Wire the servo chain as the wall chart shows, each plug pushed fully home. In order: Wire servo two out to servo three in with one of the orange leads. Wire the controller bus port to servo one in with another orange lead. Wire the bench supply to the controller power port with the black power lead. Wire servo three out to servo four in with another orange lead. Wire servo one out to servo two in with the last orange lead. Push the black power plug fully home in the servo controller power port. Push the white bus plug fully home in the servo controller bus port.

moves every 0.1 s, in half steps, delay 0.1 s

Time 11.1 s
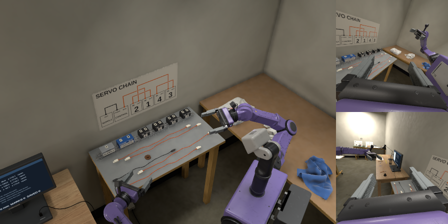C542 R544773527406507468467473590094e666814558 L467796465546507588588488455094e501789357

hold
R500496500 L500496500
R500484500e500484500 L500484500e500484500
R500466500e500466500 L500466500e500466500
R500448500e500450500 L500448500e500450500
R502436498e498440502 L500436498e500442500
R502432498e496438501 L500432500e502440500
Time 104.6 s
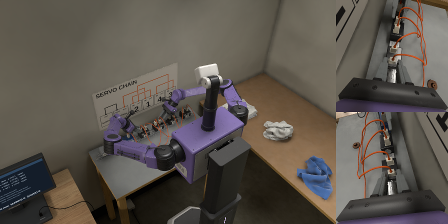C542 R485868632443573463445500584026e589794628 L449868609556574537555500417026e427794511

R519452510500510500500 L474450470500482500500
R521444509500520500500 L476442465500468500500
R522438505500528500500 L483438458500456498500
R522438501500530500500 L492438455500452500500
R521440493500530500500 L498442449500450498500
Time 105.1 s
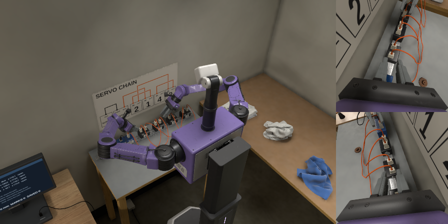C542 R489858634440574470455500589026e596788628 L445857603548574547570500429026e423788500

R518442482500530500500 L503444448500452498500
R518446472498530500500 L505448444502450498500
R517452464498530500500 L506452440502452498500
R519456460498530500500 L506456434500450498500
R522460456500530502500e529432481 L506460434500452498500
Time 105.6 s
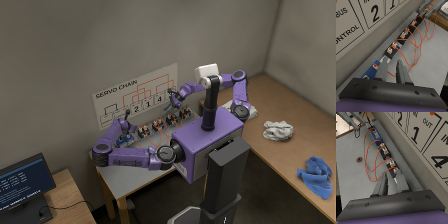C542 R493846629434574485478500597026e607775626 L445846589526573563592501461026e422777476

R523466463500528502500e523438481 L503466442500456498500
R520474470500522500500e516448484 L500476454500464500500
R514484482498516500500e512464487 L498484467500476500500
R509490489e505478493 L497492479498484500500
Re502490496
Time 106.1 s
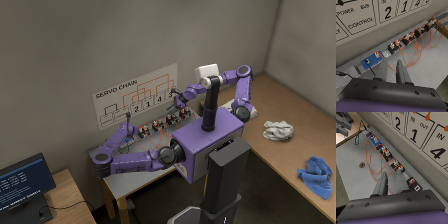C542 R497840623432573495493500600026e611765623 L446840580511573568599500484026e424777463

hold
hold
L496500503500492500500
L491500507500482500500
L487500510500468500500
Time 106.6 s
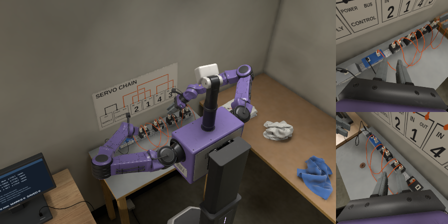C542 R497840623432573495493501600026e611765623 L445840580507573568599500489026e424777464

L484500514500460500500
L482500518502454500500
L482502518502452500500
L482504518502450502500
L482506516500450500500
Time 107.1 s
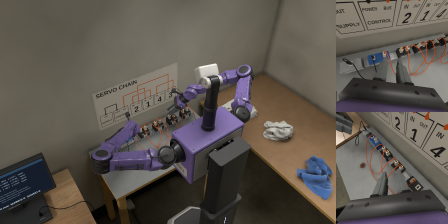C542 R497840623432573495493501600026e611765623 L441841583486573567598500521026e423775471

L482506516500450502500
L482508514500450500500
L482508512502452502500
L482510512502452500500
L485512510500452500500
